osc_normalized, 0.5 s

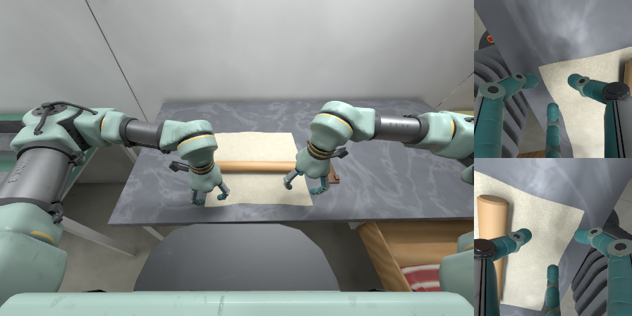R 385 -206 933, 0 0 -100, -97 23 0, 64, tips 0 -40 147, 35 20 146, -34 20 147. L 356 84 913, 0 0 -100, 97 24 0, 46, tips 0 31 147, 27 -15 146, -27 -16 146. Base. Head 0 50. Camera 103 -1 1398, 64 0 -77, 0 -100 0

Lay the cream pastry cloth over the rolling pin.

[-0.063, -0.057, -0.176, -0.004, -0.010, -0.021, 0.10, 0.000, 0.000, 0.000, 0.000, 0.000, 0.000, 0.000, 0.000, 0.000, 0.014, -0.014, -0.051, 0.004, 0.004, -0.001, 0.35, 0.000, 0.000, 0.000, 0.000, 0.000, 0.000, 0.000, 0.000, 0.000, 0.000, 0.000, 0.000, 0.000, 0.000]
